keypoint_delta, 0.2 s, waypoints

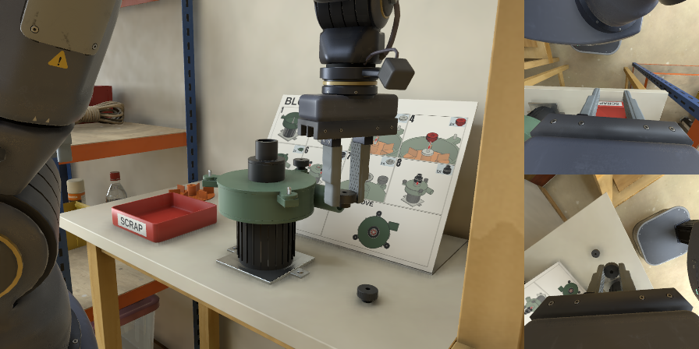R 102 140 499, 0 100 0, -91 0 -41, 25. L -341 124 693, 0 100 0, -72 0 69, 42. Base. Camera 304, 0 23 97, 100 0 0

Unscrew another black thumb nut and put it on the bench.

R514545489478499480520499517 L500500500
